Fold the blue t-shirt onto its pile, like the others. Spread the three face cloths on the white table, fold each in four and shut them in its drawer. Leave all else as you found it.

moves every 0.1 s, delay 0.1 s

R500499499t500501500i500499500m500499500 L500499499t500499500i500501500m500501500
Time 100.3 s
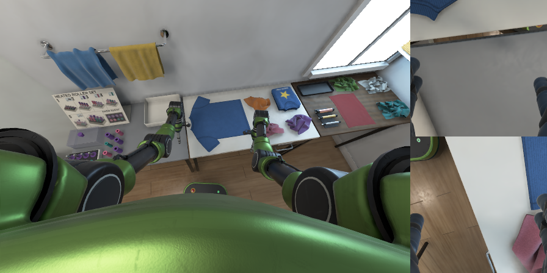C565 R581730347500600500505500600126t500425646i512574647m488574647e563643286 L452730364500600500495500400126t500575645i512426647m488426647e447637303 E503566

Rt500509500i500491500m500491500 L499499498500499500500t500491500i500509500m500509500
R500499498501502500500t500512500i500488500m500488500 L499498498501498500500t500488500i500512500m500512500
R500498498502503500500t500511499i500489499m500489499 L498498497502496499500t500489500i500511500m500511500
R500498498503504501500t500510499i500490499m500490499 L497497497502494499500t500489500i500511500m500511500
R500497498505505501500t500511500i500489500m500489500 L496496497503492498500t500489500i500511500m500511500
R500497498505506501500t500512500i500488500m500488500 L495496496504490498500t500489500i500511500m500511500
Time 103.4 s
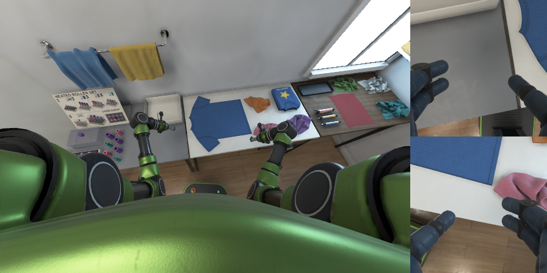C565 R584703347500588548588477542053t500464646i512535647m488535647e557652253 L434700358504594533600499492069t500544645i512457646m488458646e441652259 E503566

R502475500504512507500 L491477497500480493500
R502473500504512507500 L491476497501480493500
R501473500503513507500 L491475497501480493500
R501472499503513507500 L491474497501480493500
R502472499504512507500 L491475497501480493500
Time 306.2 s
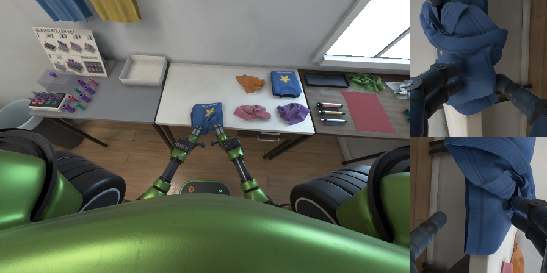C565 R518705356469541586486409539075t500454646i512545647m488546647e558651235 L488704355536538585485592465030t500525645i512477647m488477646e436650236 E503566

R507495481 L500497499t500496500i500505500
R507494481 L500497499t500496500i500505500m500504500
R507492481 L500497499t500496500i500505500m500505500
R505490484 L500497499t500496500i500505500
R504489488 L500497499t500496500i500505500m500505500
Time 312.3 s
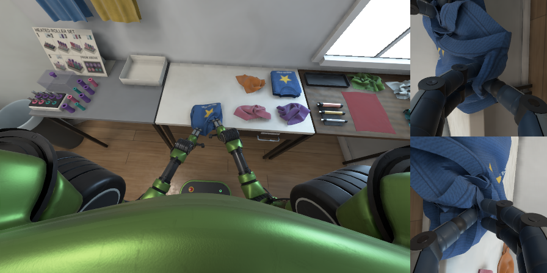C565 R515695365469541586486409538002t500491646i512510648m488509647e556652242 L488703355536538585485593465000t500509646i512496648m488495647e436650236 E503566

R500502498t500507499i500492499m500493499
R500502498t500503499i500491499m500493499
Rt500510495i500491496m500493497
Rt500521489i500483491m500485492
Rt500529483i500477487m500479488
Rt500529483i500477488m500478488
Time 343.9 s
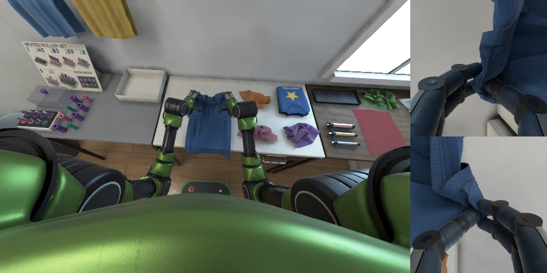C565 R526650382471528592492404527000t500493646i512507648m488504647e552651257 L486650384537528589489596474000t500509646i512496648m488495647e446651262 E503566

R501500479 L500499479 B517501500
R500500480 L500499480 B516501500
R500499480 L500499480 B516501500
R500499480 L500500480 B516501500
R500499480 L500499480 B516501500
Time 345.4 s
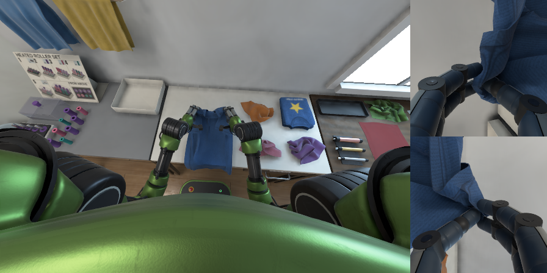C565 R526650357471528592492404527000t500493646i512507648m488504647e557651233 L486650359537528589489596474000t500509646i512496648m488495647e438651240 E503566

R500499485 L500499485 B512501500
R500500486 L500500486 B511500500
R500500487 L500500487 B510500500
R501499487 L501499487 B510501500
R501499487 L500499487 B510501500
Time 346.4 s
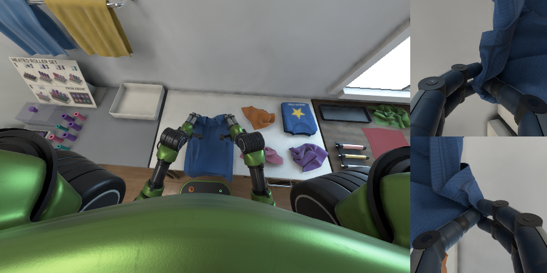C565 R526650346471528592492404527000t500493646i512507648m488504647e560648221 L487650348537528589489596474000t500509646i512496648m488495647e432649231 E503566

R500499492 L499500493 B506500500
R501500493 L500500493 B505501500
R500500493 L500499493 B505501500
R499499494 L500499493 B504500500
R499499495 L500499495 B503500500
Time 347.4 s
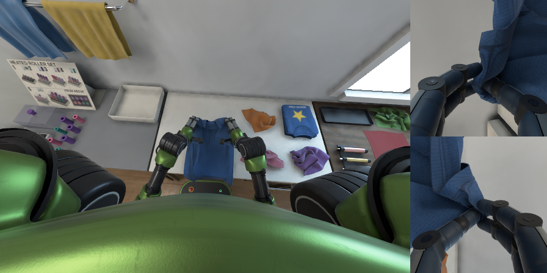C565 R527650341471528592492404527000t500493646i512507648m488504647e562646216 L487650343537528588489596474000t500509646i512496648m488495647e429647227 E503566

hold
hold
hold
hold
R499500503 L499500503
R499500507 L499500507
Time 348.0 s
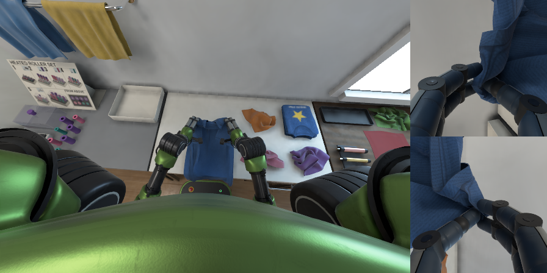C565 R526650341471528592492404527000t500493646i512507648m488504647e562646216 L487650343537528588489596475000t500509646i512496648m488495647e429647227 E503566

R498500512499500500500 L498500512499500500500
R498501516 L498501515
R497501520499500499500 L497502520499500501500
R496502524499500499500 L496502524499500501500
R495504528498500499500 L495503528498499501500
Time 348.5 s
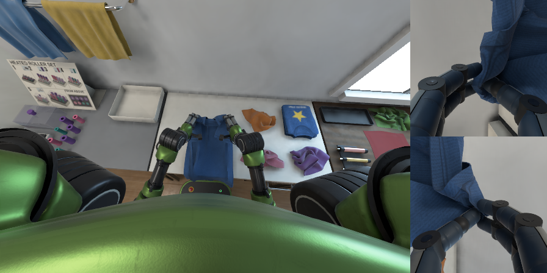C565 R526650347471529591492404527000t500493646i512507648m488504647e560648223 L486650348537529588489596474000t500509646i512496648m488495647e433649231 E503566

R495505531 L495506530
R495507532498500499500 L495508532498500501500
R495508532498500499500 L495508532498500501500
R494509531497500499500 L494508531498500501500
R494510530 L495509529498499501500
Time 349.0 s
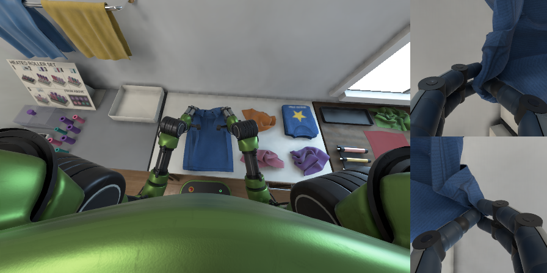C565 R523653361472532591490405530000t500493646i512507648m488504647e556651238 L484653362537532587487595471000t500509646i512496648m488495647e440651243 E503566

R495511528497500499500 L494511528497499501500
R495512527496500499500 L495512528496499502500
R495514527494500498500 L495514527495500502500
R495516527494500498500 L495517527494500502500
R495519526494500498500 L495520526494500502500
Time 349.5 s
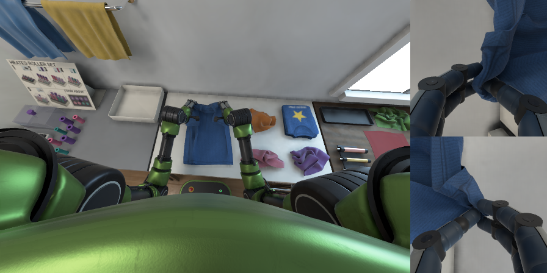C565 R521659374472537588489407536000t500493646i512506648m488504647e553652252 L481659376535537586486593466000t500509646i512496648m488495647e444652256 E503566

R495522525494500498500 L495522525494500503500
R496524524494500498500 L495523524494500503500
R496525523493500498500 L495524523493500503500
R496526522493500498500 L495525523493500503500
R496526522493500498500 L496526522494500503500
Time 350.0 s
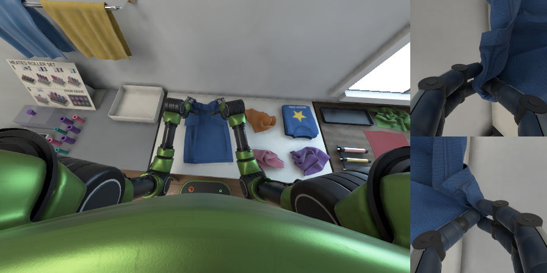C565 R519669386473547584486412545000t500493646i512506648m488504647e550650265 L479669388534547582482588457000t500509646i512496648m488495647e447651268 E503566

R497525521493500498500 L496526521494500503500
R498524520493500497500 L497525519493499503500
R498525518493500497500 L497525518492499503500
R498525517492500497500 L497525517492500503500
R498524515493500498500 L497523516493500503500
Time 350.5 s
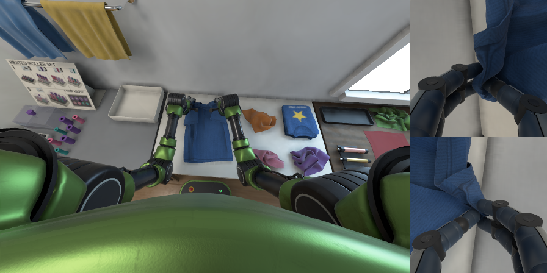C565 R517682396475557578483418554000t500493646i512506648m488504647e547646278 L477682397531557576479582447000t500509646i512496648m488495647e448648280 E503566

R499521513493500498500 L498521513494500503500
R499518510494500498500 L499518510495500503500
R500515508495500498500 L499515508496500502500
R500511506 L500511506496500501500
R500508504498500499500 L500508504
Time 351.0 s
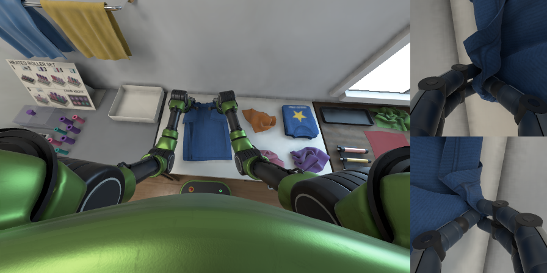C565 R517692401477565572480424562000t500493646i512506647m488504647e545642287 L476692403529565570475576440000t500509646i512496648m488495647e450644289 E503566

hold
R500501500 L500501500
R500500499 L500499499500500501500
L500499499
hold
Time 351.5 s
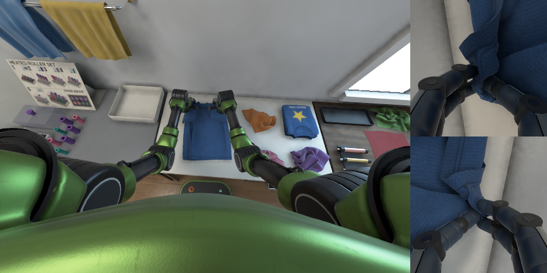C565 R517694403478567571480426564000t500493646i512506647m488504647e544641290 L476694404529567569475575438000t500509646i512496648m488495647e450643291 E503566

hold
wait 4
R500499500497500500500 L500499500497500501500
R500499500494500499500 L500499501494500502500
R500498502490500497500 L500498502491500504500
R501499502487500496500 L500498502488500505500
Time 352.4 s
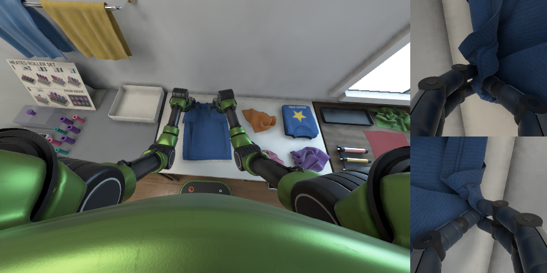C565 R517694403478569569479428566000t500493646i512506647m488504647e544640292 L476694405528569567474572436000t500509646i512496648m488495647e451642294 E503566

R500497503486500495500 L500498502486500506500
R500497502485500495500 L500498503485500506500
R500497502485500495500 L500497502485500506500
R501497502485500495500 L500497502486500506500
R501498501487500496500 L500497501488500505500
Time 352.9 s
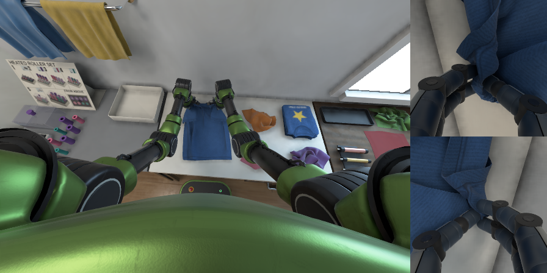C565 R517694404483584552475445580000t500493646i512506647m488504647e541631304 L476694406521584551468555423000t500509646i512496647m488495647e454634306 E503566

R500498501490500497500 L500498501491500504500
L500498500494500502500
R500498499
hold
hold
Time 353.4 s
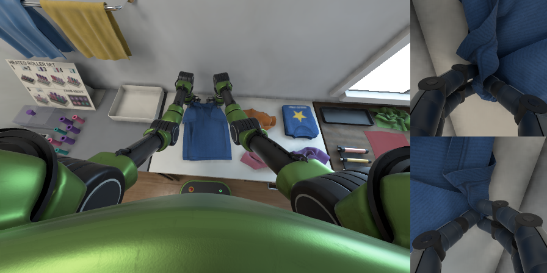C565 R517694404487591540473458586000t500493646i512506647m488504647e538622313 L476694406517591539466542416000t500509646i512496647m488495647e456627314 E503566

hold
Rt500527484i500478489m500479489 Li500522488m500520489
Rt500517490i500488493m500489493 Lt500484491i500512493m500511494
Rt500496497i500506498m500508498 Lt500503498i500492498m500493499
Rt500485499i500518499m500520500 Lt500517500i500483499m500481500
Rt500478500i500520500m500521500 Lt500520501i500479500m500479500
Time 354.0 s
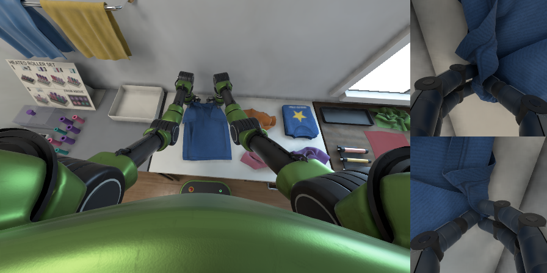C565 R517694404487591541473457586000t500492644i512509646m488507646e538622313 L476694406517591539466542416000t500510644i512493646m488492646e456627314 E503566

Ri500517501m500517501 Li500482501m500483500
Rt500491501i500507501m500508500 Lt500506500i500490500m500492500
Rt500498500i500502500m500502500 Li500496500m500498500
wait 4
R501499500 L500499500
R501499502 L500499503
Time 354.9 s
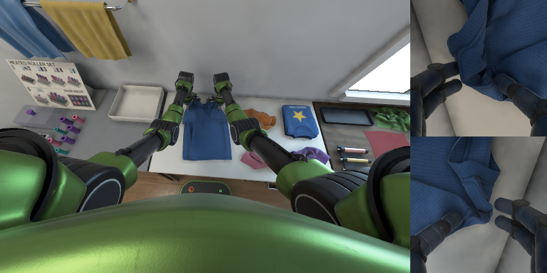C565 R517694404487591541473457586036t500473645i512526646m488526647e538622313 L476694406517591539466542416037t500527645i512474646m488474646e456627314 E503566

R501498506 L500498506
R501498508 L499498509
R502497511 L499497511
R503497512 L499497513
R503495514 L499496513501500500500
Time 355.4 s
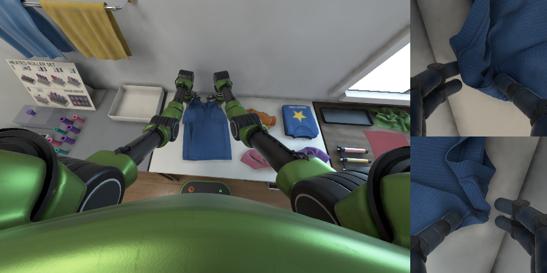C565 R518694408487591540473458586036t500473645i512526646m488526647e538618317 L476694410517591539466542416037t500528645i512474646m488474646e456623318 E503566

R503494513501500500500 L499494514
R504492513502500500500 L498493513502500500500
R504491512503500501500 L498491513503500499500
R504489508503500501500 L497489509504500499500
R505487502504500501500 L495487504504500498500
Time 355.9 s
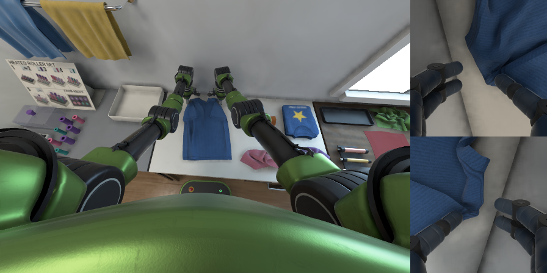C565 R519692415487590542473456586036t500473645i512526646m488526647e538607325 L475692416517590541466544417037t500528645i512474646m488474646e457617324 E503566

R507484497505500502500 L493484499505500498500
R509482494506500502500 L491482496505500498500
R510480493506500502500 L491480494505500498500
R510480492505500501500 L491480493505500498500
R508483493504500501500 L492484493
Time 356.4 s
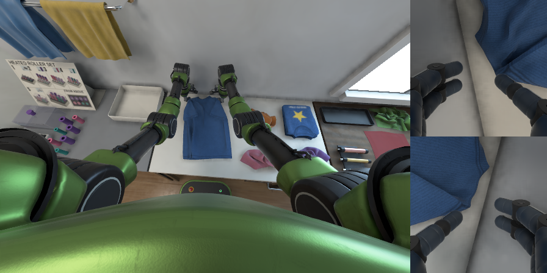C565 R522685415485586549474449582036t500473645i512526646m488526647e541619317 L472684417520586547467551420037t500528645i512474646m488474646e454623319 E503566

R506487494 L494488494503500499500
R503493495 L497493496
hold
L500498499
hold
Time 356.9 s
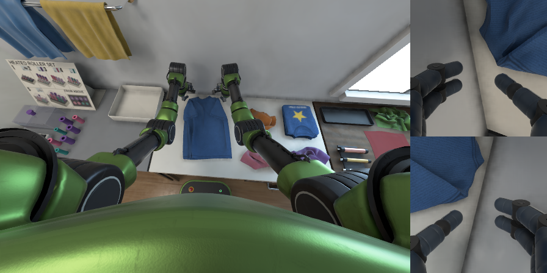C565 R524680413484584552475446580036t500473645i512526646m488526647e543624312 L469680415521584551468555423037t500528645i512474646m488474646e452627315 E503566

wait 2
R500499495501500500500 L500499495
R501499491 L501499491501499500500
R501499485502501501500 L502499485502499499500
R501499481503501501500 L503499480503499499500
R501500475504502501500 L504499475503499499500
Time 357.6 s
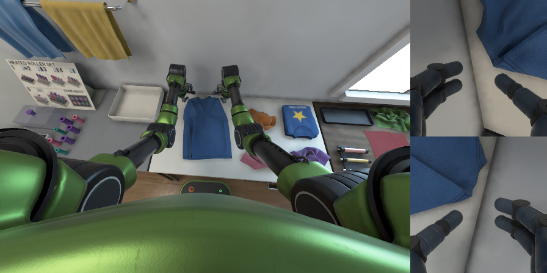C565 R525680410484583553475444579036t500473645i512526646m488526647e543627309 L470680412521583552469556423037t500528645i512474646m488474646e452630312 E503566

R501500471504502501500 L505500470504498499500
R501500465505502501500 L506500465504498498500
R501500461505502502500 L506501461505497498500
R500500458505503502500 L506500458505497498500
R500500457506503502500 L507500456506497498500
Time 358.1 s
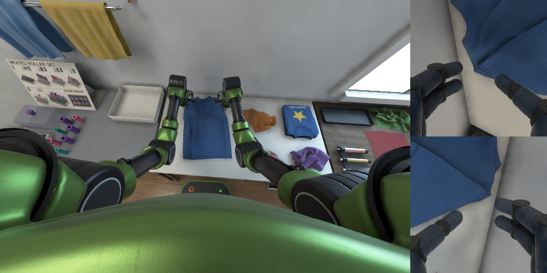C565 R525680395484579559479438576036t500473645i512526646m488526647e545639294 L472680398521579558473561426037t500528645i512474646m488474646e451640297 E503566

R500501456506503501500 L507500456506498498500
R500501456506502501500 L507501456506498498500
R499501456505502501500 L508501456505498498500
R498501456504502502500 L508502455504497498500
R498502454503503501500 L509502453503497499500
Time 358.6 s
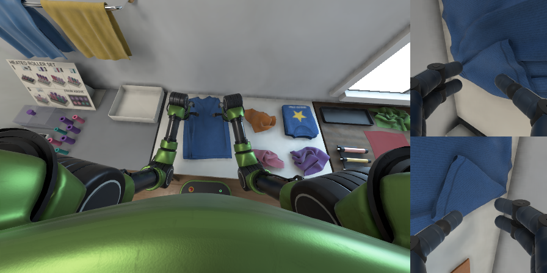C565 R525680376485573567483432571036t500473645i512526646m488526647e548648272 L475680378521573565478569431037t500528645i512474646m488474646e449649275 E503566

R497503451502503501500 L509503451
R497504448 L510503448501498500500
R497504447501502500500 L510504447501498499500
R497505447501502500500 L510505447501498499500
R497506449501502500500 L510506448501498499500
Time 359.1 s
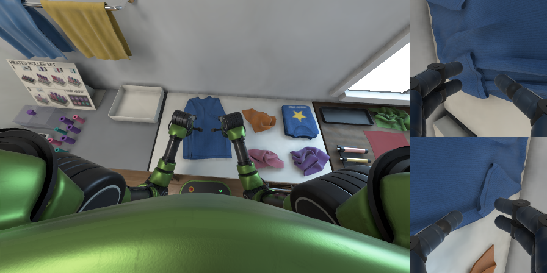C565 R523682354487571569487429570036t500473645i512526646m488526647e553652250 L480682356519571568481571432037t500528645i512474646m488474646e444652254 E503566

R497507453501502500500 L509507452501498500500
R498507458501502500500 L508508457501498500500
R498507465501503501500 L506508464501498500500
R498508471 L505508471500498499500
R498509480 L503508480500498499500
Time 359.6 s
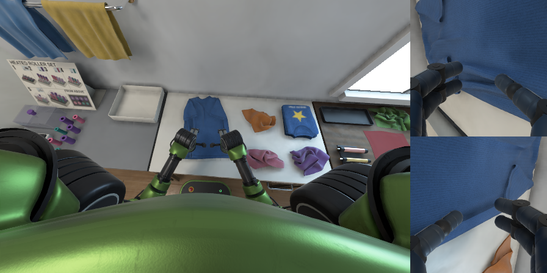C565 R522685335490570571490428569036t500473645i512526646m488526647e561650232 L483685336516570570484572432037t500528645i512474646m488474646e435650238 E503566

R499510487500501500500 L501509487
R500511492 L500511492
R500512494 L500512494
R500512496 L500512496
R500511497 L500511497
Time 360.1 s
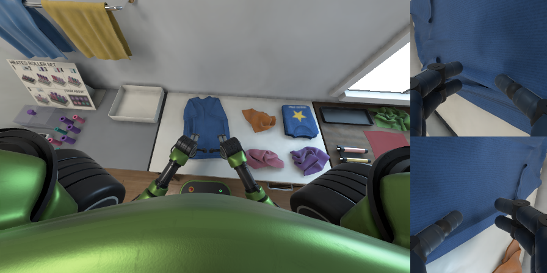C565 R522690330491570571491428569036t500473645i512526646m488526647e565649226 L484690331516569570485572432037t500528645i512474646m488474646e430649233 E503566

R500510498 L500510498
R500508498 L500509499
R500506499 L500507499
R500505499 L500505499
hold
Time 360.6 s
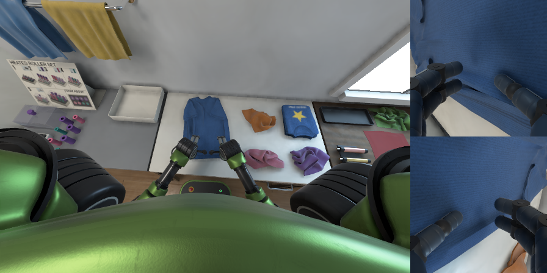C565 R522694329491570571491428569036t500473645i512526646m488526647e565649225 L484694331516570570485572432035t500526645i512474646m488474646e430649233 E503566

hold
Rt500499501
Lt500503501
hold
Lt500504501
R498500498 L499501498
R497500496t500498500 L497501496t500505501
R495500492 L495501492
R494500489t500497501 L493501488t500506501
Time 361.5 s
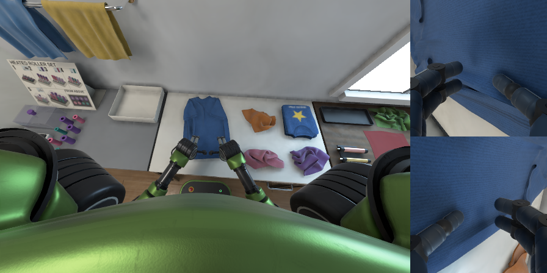C565 R521694328491570571491428569035t500474645i512526646m488526647e566648225 L484694330516569570485572432034t500525645i512474646m488474646e429648232 E503566

R493500486t500497501 L492501486t500506502
R492500485 L491501485t500507502
R492500486 L491501484
R491500486 L491501484
R491500486t500496500 L491501485t500507501
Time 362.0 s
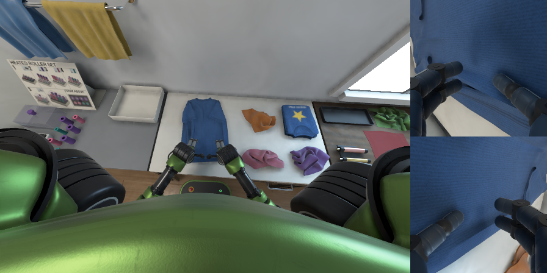C565 R518694323491570571491428569035t500474646i512526646m488526647e570647224 L480694325516569570485572432035t500526646i512474646m488474646e425646227 E503566

R491500486 L491501485t500508501
R492500486 L491502485
R492501487 L492502486
R494501489t500497501 L493502488t500508501
R495501492 L495502491
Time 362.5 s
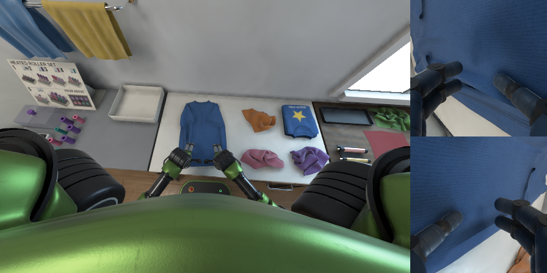C565 R515694317491570571491428569036t500473645i512526646m488526647e574647224 L477694319516569570485572432035t500526645i512474646m488474646e421643221 E503566

L496502495
hold
Lt500509501
Rt500496501 L499502499
hold
R500500500
R500497501 L499499500
R499494502t500495501 L499495501t500509502
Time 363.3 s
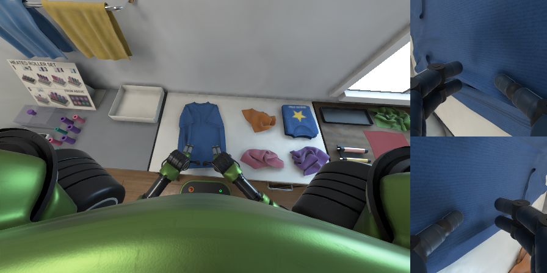C565 R513694315491570571491428569036t500473645i512526646m488526647e576646224 L475694317516569570485572432036t500527645i512474646m488474646e419642219 E503566

R499489505t500496501 L499490503
R498486507t500498500 L498487506t500506501
R498486512500499500500t500502499 L498487511500501500500t500502500
R496489517499497500500t500503499 L498489517500502500500t500496499
R493492526499495500500 L498492524499505501500t500493499
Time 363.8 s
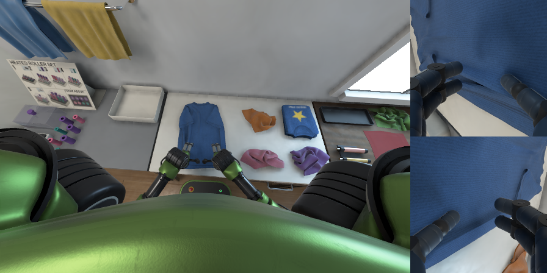C565 R513690317490570571490428569040t500470646i512526646m488526647e574647226 L475690319516570570485572432044t500535647i512474646m488474646e422643220 E503566

R489496534498494499500t500502500 L497496530498507501500
R486497542498493499500 L497497537497508501500t500496499
R484498547497492499500 L497498541497508501500
R485498549497492499500 L498498543497508501500t500499500
R487498548497492499500 L498499543498507501500
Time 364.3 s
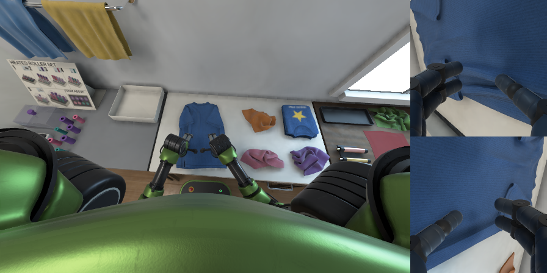C565 R508688333484572568483431570037t500473646i512526646m488526647e561651237 L474688333522572566477569432037t500528645i512474646m488474646e434648229 E503566

R491499544498493500500 L499499540498506501500
R496499539499494500500 L500500536498505501500
R499501534 L501501532499504501500
R501503529 L501503528
R501505524 L502505524
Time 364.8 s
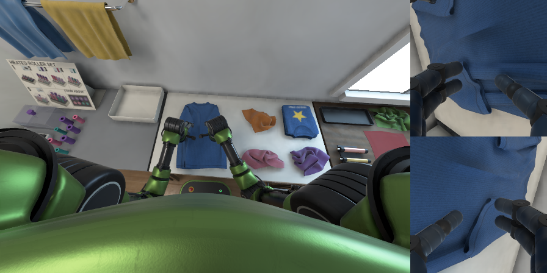C565 R504688352478574563475433570037t500473646i512526646m488526647e550652254 L474688350528574561470567432037t500528646i512474646m488474646e442652246 E503566

R501506520500500500500 L501505520
R500504515 L501504514
R501503509 L500503510
R501501504
hold
